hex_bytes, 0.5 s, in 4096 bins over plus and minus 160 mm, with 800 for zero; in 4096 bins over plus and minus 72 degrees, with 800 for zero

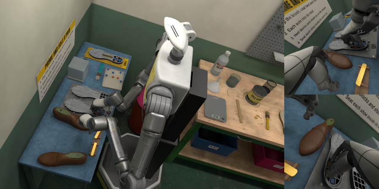R 34 1412 933, 8 100 -1, -95 8 31, 0, tips 18 39 122, 19 62 124, 7 47 72, -11 44 64. L -17 1336 775, 1 100 0, 63 -1 -77, 45, tips 12 -9 132, 16 -93 134, 7 -47 80, -11 -43 71. Base. Camera 1439, 18 76 62, 97 -24 0

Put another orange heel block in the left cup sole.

7FF7F78347B580D802FFF8008008008008008008008008008008008008017FE800800800800914800800800800800800800800800800800800800800800
